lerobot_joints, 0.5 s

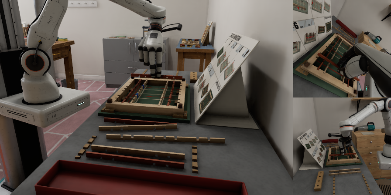R joints -46 21 92 -69 107 93, 512 266 71, 2 -5 -100, 29 -96 5, 1, tips 22 55 176, 33 78 178, 9 77 178, -14 58 81, -31 59 73. Torso joints 380. Camera 929 -645 314, -43 84 -34, 89 46 0
{"j1.pos": -45.8, "j2.pos": 21.2, "j3.pos": 92.5, "j4.pos": -68.6, "j5.pos": 107.5, "j6.pos": 92.5, "grip.pos": 0, "thumb_x.pos": 21.6, "thumb_y.pos": 55.5, "thumb_z.pos": 176.4, "index_x.pos": 33.3, "index_y.pos": 77.6, "index_z.pos": 178.2, "middle_x.pos": 9.1, "middle_y.pos": 77.2, "middle_z.pos": 178.0, "ring_x.pos": -14.2, "ring_y.pos": 58.3, "ring_z.pos": 80.6, "little_x.pos": -30.8, "little_y.pos": 58.5, "little_z.pos": 73.3, "t1.pos": 380.0}

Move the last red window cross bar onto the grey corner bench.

{"j1.pos": -49.3, "j2.pos": 24.1, "j3.pos": 87.3, "j4.pos": -69.9, "j5.pos": 112.8, "j6.pos": 91.3, "grip.pos": 0, "thumb_x.pos": 23.4, "thumb_y.pos": 71.7, "thumb_z.pos": 170.8, "index_x.pos": 31.5, "index_y.pos": 69.6, "index_z.pos": 175.1, "middle_x.pos": 8.4, "middle_y.pos": 69.1, "middle_z.pos": 174.0, "ring_x.pos": -15.0, "ring_y.pos": 61.6, "ring_z.pos": 79.1, "little_x.pos": -30.7, "little_y.pos": 59.4, "little_z.pos": 72.6, "t1.pos": 380.0}
